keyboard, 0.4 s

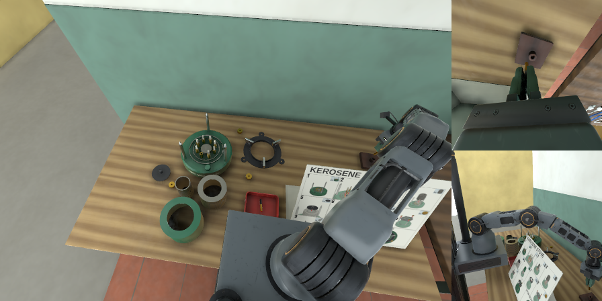R 633 710 444, 0 100 -1, 97 0 26, 6. Base. Head 9 58. Camera 820, 0 85 52, 100 0 0

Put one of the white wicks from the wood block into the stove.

> a79 r43 w15 x6
